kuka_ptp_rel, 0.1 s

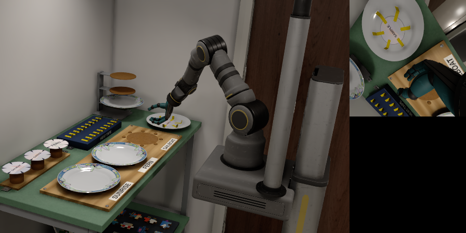R joints 23 40 -25 100 77 39 73, 516 -298 77, 96 6 -29, -28 -7 -96, 31, tips 12 18 104, 18 61 105, 3 61 105. Torso joints 539. Base. Camera -153 1400 731, 30 -89 -34, -94 -34 8

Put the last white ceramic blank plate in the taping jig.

PTP_REL {A1 1.58, A2 3.72, A3 0.39, A4 -5.65, A5 1.29, A6 -0.51, A7 3.26}
GRIP(31.0)
